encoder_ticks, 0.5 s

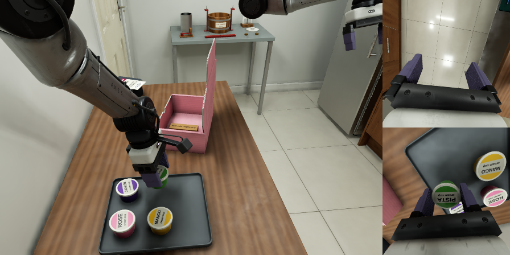R joints -16 57 -78 97 -28 -38 93, 11 -345 930, 20 4 -98, 23 -97 0, 56. L joints 1 11 -4 108 27 -86 126, 451 219 1140, 33 -30 -89, -86 -49 -15, 94. Torso joints 734. Base. Camera 284 -740 1401, -34 74 -58, 92 40 -1
1868,2700,1158,3155,1724,1612,3101,56,2057,2174,2008,3277,2353,1073,3486,94,734,0,0,2048

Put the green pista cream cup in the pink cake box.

1849,2691,1132,3355,1758,1412,3018,55,2057,2174,2008,3278,2353,1072,3487,94,733,0,0,2048
